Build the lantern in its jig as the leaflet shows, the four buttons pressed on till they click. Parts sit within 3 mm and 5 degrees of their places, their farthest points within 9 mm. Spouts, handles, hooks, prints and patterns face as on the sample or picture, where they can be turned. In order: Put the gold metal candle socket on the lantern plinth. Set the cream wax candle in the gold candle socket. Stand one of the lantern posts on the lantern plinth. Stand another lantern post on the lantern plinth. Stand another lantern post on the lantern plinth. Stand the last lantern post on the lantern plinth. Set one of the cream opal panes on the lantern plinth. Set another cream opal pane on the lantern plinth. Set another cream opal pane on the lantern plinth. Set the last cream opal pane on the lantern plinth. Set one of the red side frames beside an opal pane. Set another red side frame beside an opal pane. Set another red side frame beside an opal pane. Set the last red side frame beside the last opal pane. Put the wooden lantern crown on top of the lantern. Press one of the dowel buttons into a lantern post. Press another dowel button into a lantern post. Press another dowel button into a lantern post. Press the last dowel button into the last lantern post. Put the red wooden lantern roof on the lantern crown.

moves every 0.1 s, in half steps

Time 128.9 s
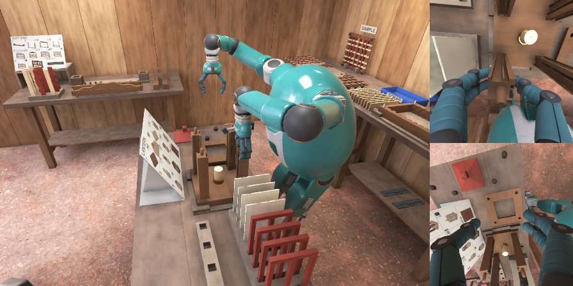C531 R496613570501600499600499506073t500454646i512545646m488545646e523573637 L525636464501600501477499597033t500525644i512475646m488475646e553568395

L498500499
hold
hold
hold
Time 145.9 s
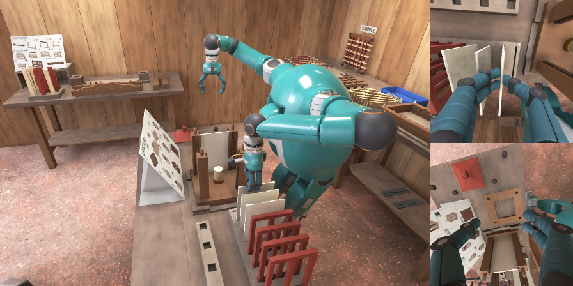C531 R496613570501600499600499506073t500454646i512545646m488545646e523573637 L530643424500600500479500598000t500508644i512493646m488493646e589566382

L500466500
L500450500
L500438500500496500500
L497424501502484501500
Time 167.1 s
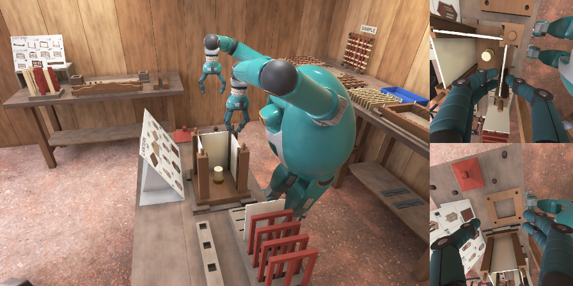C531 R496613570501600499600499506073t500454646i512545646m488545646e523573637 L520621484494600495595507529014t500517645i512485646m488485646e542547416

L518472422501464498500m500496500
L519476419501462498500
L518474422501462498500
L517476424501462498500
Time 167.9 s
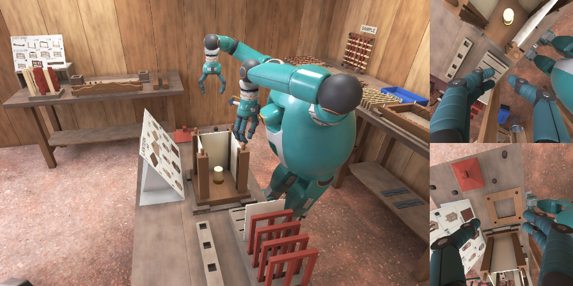C531 R496613570501600499600499506073t500454646i512545646m488545646e523573637 L527612453499600496568504573021t500520645i512481646m488481646e573550392

L513500414500462500500
L513506414500462500500
L511510417501462498500
L510514419500464500500
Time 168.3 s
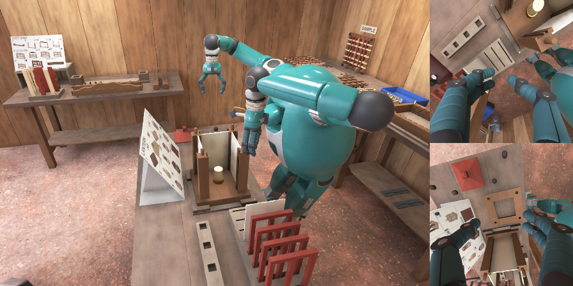C531 R496613570501600499600499506073t500454646i512545646m488545646e523573637 L530613432500600497541502591021t500520645i512481646m488481646e588557386

L510522419500464500500
L510526419500462500500
L511532422502462501500
L510538424502462501500
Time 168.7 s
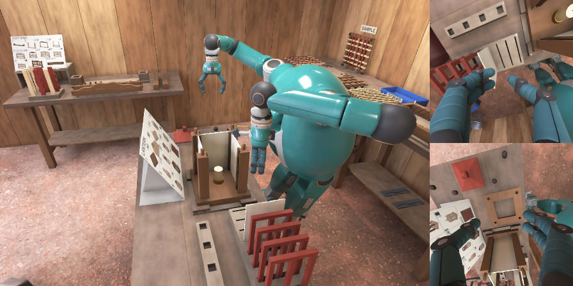C531 R496613570501600499600499506073t500454646i512545646m488545646e523573637 L533618415500600499514501599021t500520645i512481646m488481646e600564383

L510546434500462500500
L507550446500464500500
L504554462499466502500
L503556479499470502500
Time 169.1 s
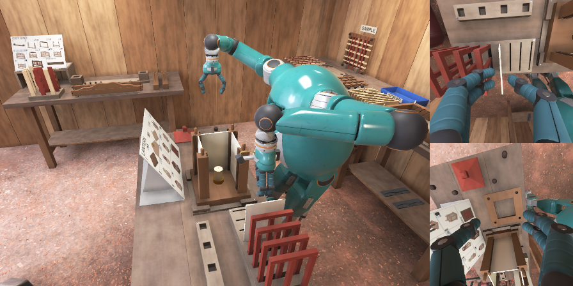C531 R496613570501600499600499506073t500454646i512545646m488545646e523573637 L534629403500600500487500599021t500520645i512481646m488481646e606567382

L501548492500482500500
L501536498
L500520500499498502500
hold
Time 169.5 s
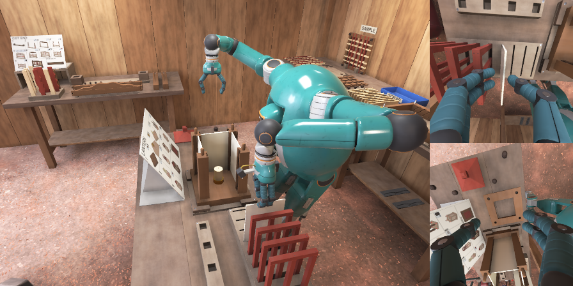C531 R496613570501600499600499506073t500454646i512545646m488545646e523573637 L535637402500600500479500598021t500520645i512481646m488481646e606567382

hold
hold
hold
L498512505t500496500i500504500m500504500
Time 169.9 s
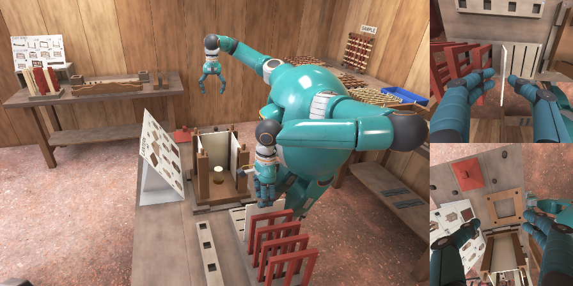C531 R496613570501600499600499506073t500454646i512545646m488545646e523573637 L535637402500600500478500598021t500519645i512481646m488481646e606567382

L496526509
L498530505i500504500m500504500
L501526503t500496500i500504500m500504500
L502514501i500504500m500504500
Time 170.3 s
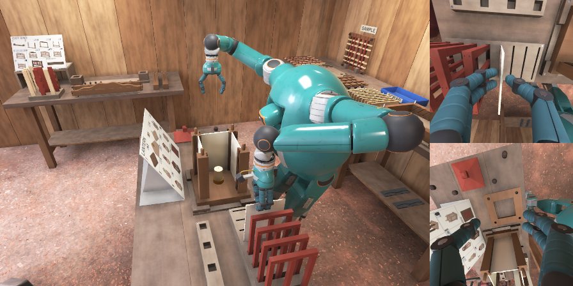C531 R496613570501600499600499506073t500454646i512545646m488545646e523573637 L534643403500600500478500598013t500515645i512485646m488485646e604568382

L500504500t500497500i500504500m500504500
Lt500496500i500504500m500504500
Li500504500m500504500
Lt500497500i500504500m500504500
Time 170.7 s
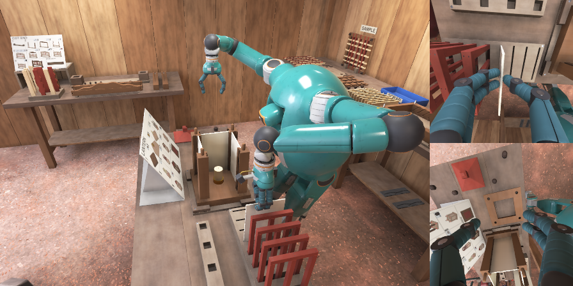C531 R496613570501600499600499506073t500454646i512545646m488545646e523573637 L534643403500600500478500598003t500511645i512490646m488490646e604568382

L500500500t500496500i500504500m500504500
Lt500501500i500505500m500502500
Lt500496498i500503498m500504498
Lt500484492i500512494m500513494
Lt500473484i500519489m500520489
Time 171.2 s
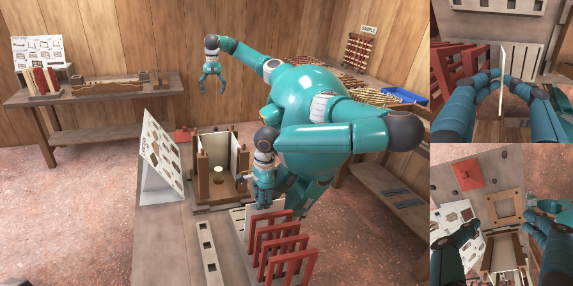C531 R496613570501600499600499506073t500454646i512545646m488545646e523573637 L534643403500600500478500598000t500510645i512493646m488493646e604568382

Lt500471482i500522488m500523488
Lt500472482
Li500522488m500523487
hold
L500496500
L500484500
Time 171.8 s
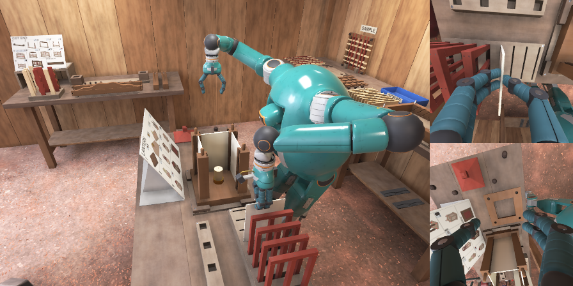C531 R496613570501600499600499506073t500454646i512545646m488545646e523573637 L534643403500600500479500598000t500508644i512493646m488493646e604568382

L500468500
L499450502
L499436502503500499500
L495422506
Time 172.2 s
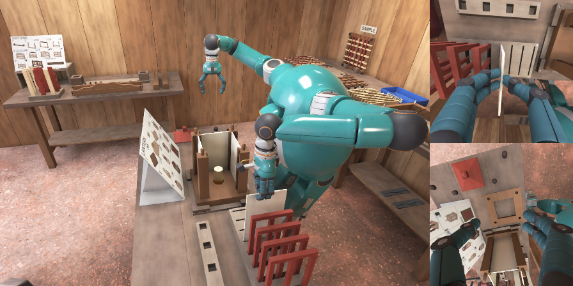C531 R496613570501600499600499506073t500454646i512545646m488545646e523573637 L534633403500600500478500598000t500508644i512493646m488493646e606567382

L491412516504500500500
L483406528505500498500
L477406536505500498500
L469408543505500498500
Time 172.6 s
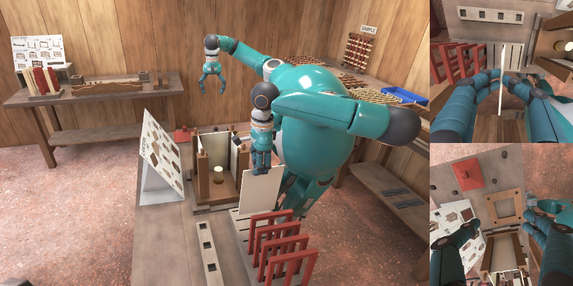C531 R496613570501600499600499506073t500454646i512545646m488545646e523573637 L530611409500600504478496598000t500508644i512493646m488493646e601564383

L464414550505500498500
L459420556507500499500e436466515
L458422560507500499500
L455424561507500499500
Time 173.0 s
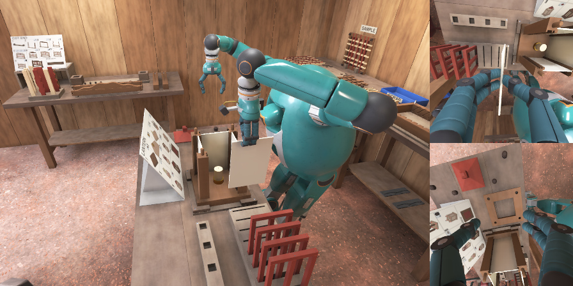C531 R496613570501600499600499506073t500454646i512545646m488545646e523573637 L522593422501600508478492597000t500508644i512493646m488493646e588557386

L454428563507500499500
L451430564507500499500
L451432565507500499500
L452436568e434458549
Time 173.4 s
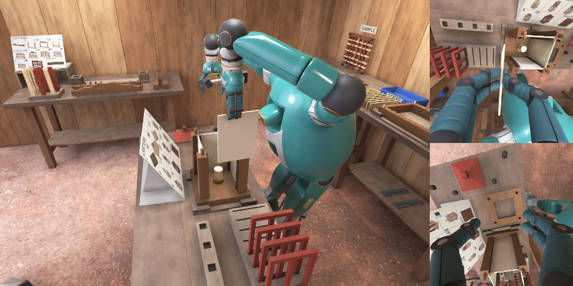C531 R496613570501600499600499506073t500454646i512545646m488545646e523573637 L512580434502599513478488597000t500508644i512493646m488493646e572550393

L453448571504500500500
L458478564504500500500
L465512552504500500500
L481528529
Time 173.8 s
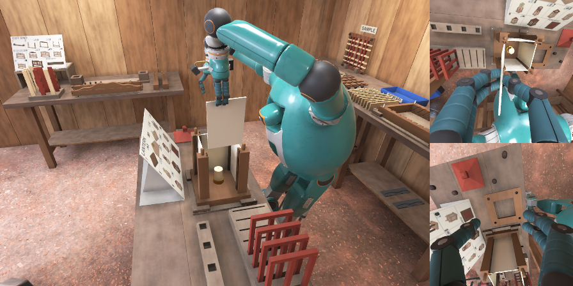C531 R496613570501600499600499506073t500454646i512545646m488545646e523573637 L503576448503599516479485597000t500508644i512493646m488493646e561545402

L496530509
L503518499
L501506498
hold
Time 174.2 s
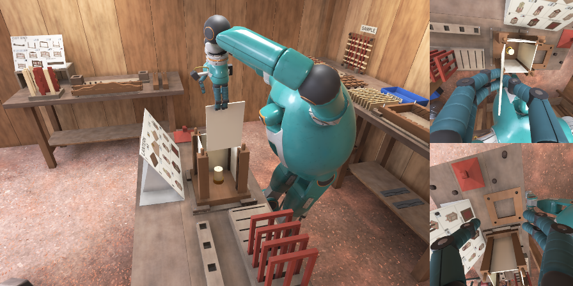C531 R496613570501600499600500506073t500454646i512545646m488545646e523573637 L503579449502599516478485596000t500508644i512493646m488493646e560546401

hold
hold
hold
hold
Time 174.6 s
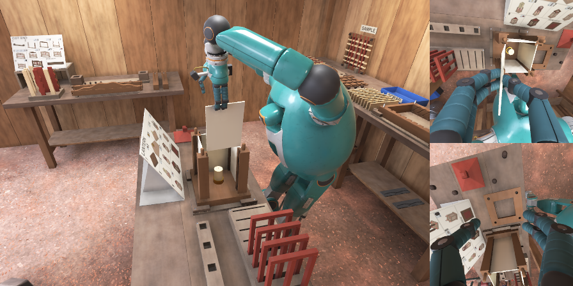C531 R496613570501600499600499506073t500454646i512545646m488545646e523573637 L503579449502599516479485596000t500508644i512493646m488493646e560546401

L500502500
L498506499
L499510497
L499508497
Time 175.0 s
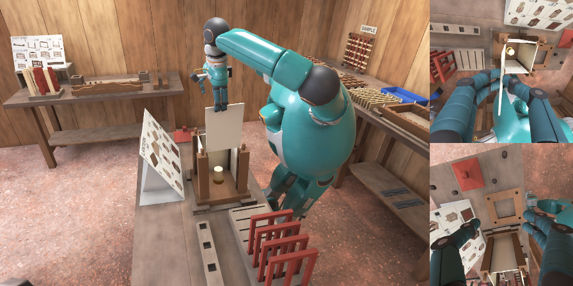C531 R496613570501600499600499506073t500454646i512545646m488545646e523573637 L502581448502599516479485596000t500508644i512493646m488493646e560547400

L500506500
L500506500
L499504497
L498502495
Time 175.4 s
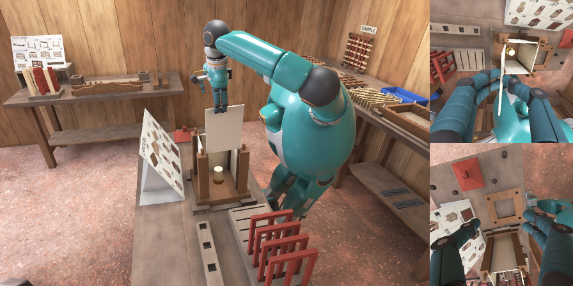C531 R496613570501600499600499506073t500454646i512545646m488545646e523573637 L502582448502599516479485596000t500508644i512493646m488493646e561547400

L496500494
hold
L499500506496500500500
L503500519491500500500
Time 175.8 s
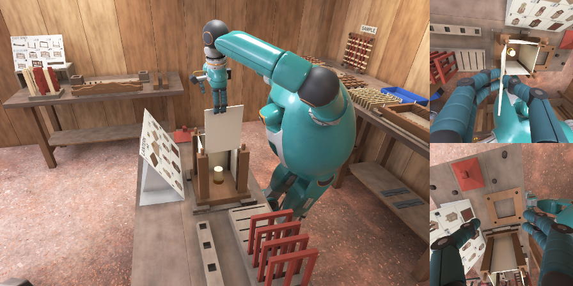C531 R496613570501600499600499506073t500454646i512545646m488545646e523573637 L502582448502599514478487597000t500508644i512493646m488493646e560547400

L503500528487500501500
L502500529484500502500e484480526
L501502518e495484515
L499500506
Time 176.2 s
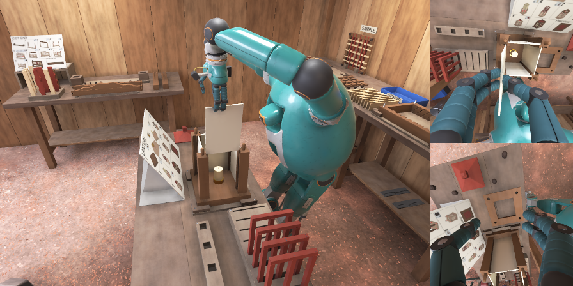C531 R496613570501600499600499506073t500454646i512545646m488545646e523573637 L502583453501600506479495598000t500508644i512493646m488493646e558544404

hold
hold
L499504517492500499500
L499510532486500498500
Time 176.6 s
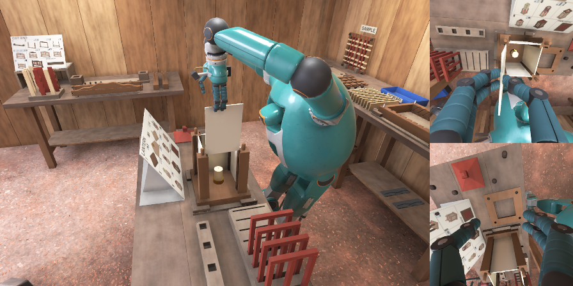C531 R496613570501600499600499506073t500454646i512545646m488545646e523573637 L502583454502600504478496598000t500508644i512493646m488493646e557543405

L497518536484500497500
L496524529486500498500
L497536516490500498500
L499550506
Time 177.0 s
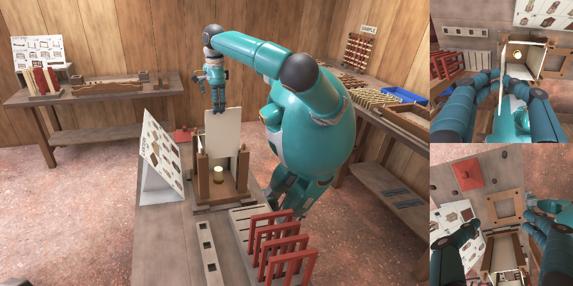C531 R496613570501600499600499506073t500454646i512545646m488545646e523573637 L501590460504600493479507597000t500508644i512493646m488493646e551542411

L500572500
L500590500t500474484e493530481
L500600500e491528485
L502600501
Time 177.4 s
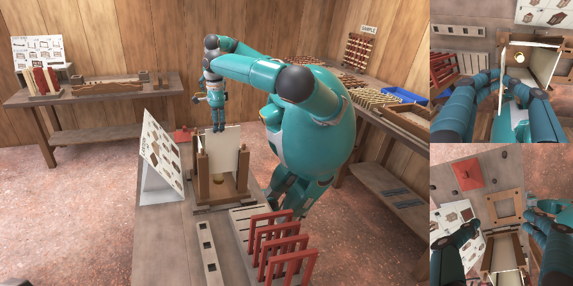C531 R496613570500600499600500506073t500454646i512545646m488545646e523573637 L501609460504600493479507597000t500508644i512493646m488493646e549548408

L501598503
L501598503
L500578500
L500556500
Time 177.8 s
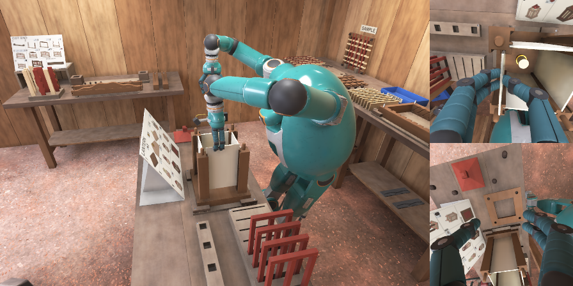C531 R496613570501600499600499506073t500454646i512545646m488545646e523573637 L501627460504600494479507597000t500508644i512493646m488493646e545556406

L500538500
L502526501
L500514500
hold
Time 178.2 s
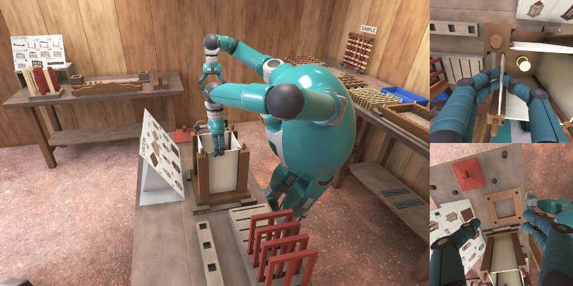C531 R496613570501600499600499506073t500454646i512545646m488545646e523573637 L501633460504600494479507597000t500508644i512493646m488493646e544559406

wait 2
Lt500486493i500512494m500513494
L500494500t500499500i500501500m500501500
L500482500t500501500i500499500m500499500e506486501
L501466498t500502500i500497500m500497500e510478502
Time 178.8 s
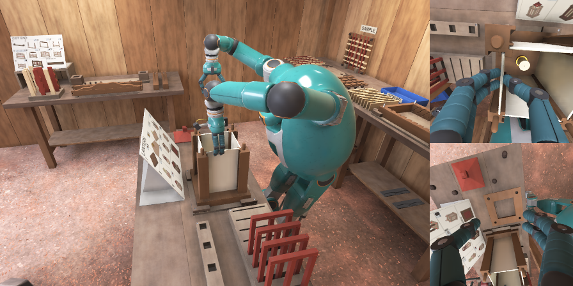C531 R496613570501600499600499506073t500454646i512545646m488545646e523573637 L501631460504600494479507597001t500510645i512491646m488491647e544558406

L504454491t500503499i500497499m500497499
L509446480t500508500i500491500m500491500
L524456452502500501500t500515500i500485500m500485500
L537468422t500513501i500487501
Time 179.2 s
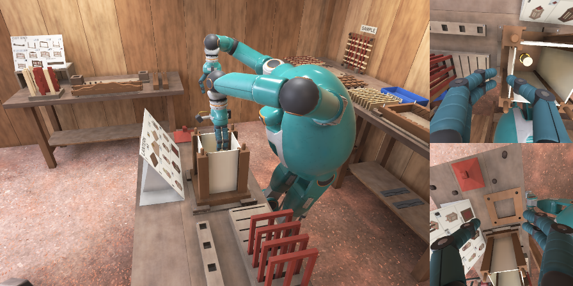C531 R496613570501600499600499506073t500454646i512545646m488545646e523573637 L505621453503600494479506597021t500520645i512482646m488481646e551554402

L545480406502500501500i500491501
L546492402502500501500
L548504403502500501500i500498500e593516450
L547512405502500501500e597518456
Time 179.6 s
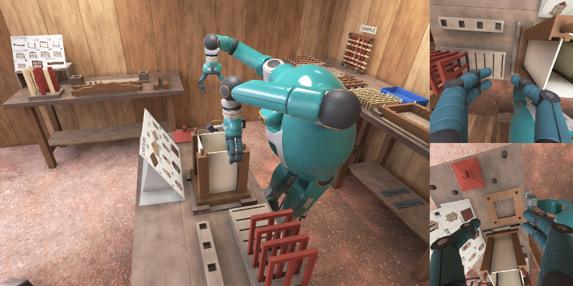C531 R496613570501600499600499506073t500454646i512545646m488545646e523573637 L514620434502600496478504598032t500525645i512476647m488476646e571557390

L549518406502500501500e595522464
L549524406502500501500
L548524408502500501500
L548528408502500501500
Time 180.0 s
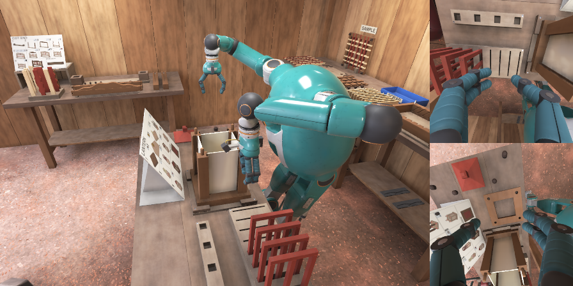C531 R496613570501600499600500506073t500454646i512545646m488545646e523573637 L526625412501600498478502598033t500526645i512475647m488476646e591563383

L548528408502500501500
L547530410502500501500
L543532419
L537534433500500500500
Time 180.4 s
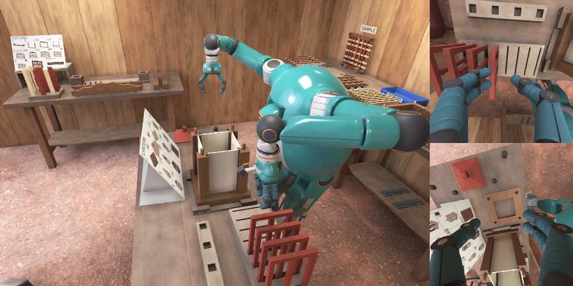C531 R496613570501600499600499506073t500454646i512545646m488545646e523573637 L535632393500600500478500598033t500526645i512475647m488476646e608567382

L522534462
L507530485500500500500
L498518499
hold
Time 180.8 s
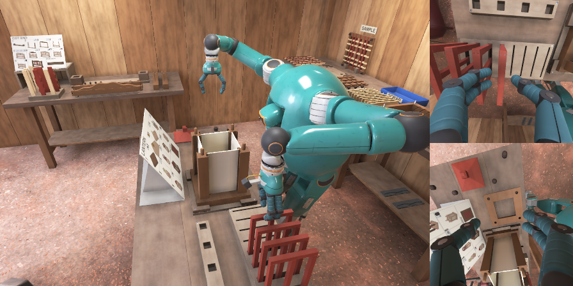C531 R496613570501600499600499506073t500454646i512545646m488545646e523573637 L537637390500600500479500598033t500526645i512475647m488476646e611568383

hold
hold
L500500500
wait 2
L502512501t500496500i500505500m500504500
L502522501
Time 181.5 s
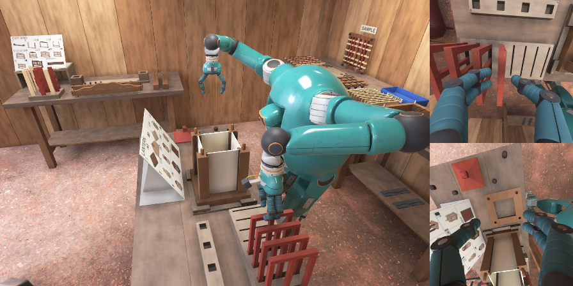C531 R496613570501600499600499506073t500454646i512545646m488545646e523573637 L537637390500600500478500598033t500526645i512475647m488476646e611568383

L500524500t500496500m500504500
L498520499t500496500i500505500m500504500
L500512500t500496500i500505500m500504500
Lt500496500i500505500m500504500
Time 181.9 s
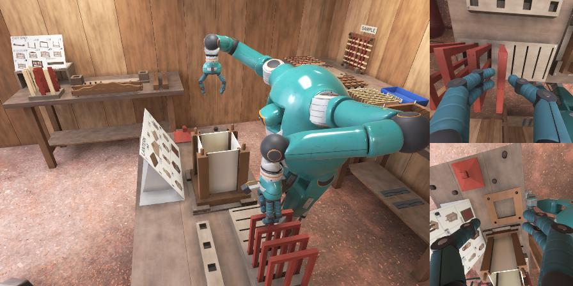C531 R496613570501600499600499506073t500454646i512545646m488545646e523573637 L537642390500600500479500598021t500520645i512482647m488481646e610568383

Lt500496500i500505500m500504500
Lt500496500i500505500m500504500
Lt500496500i500505500m500504500
Lt500496500i500505500m500504500
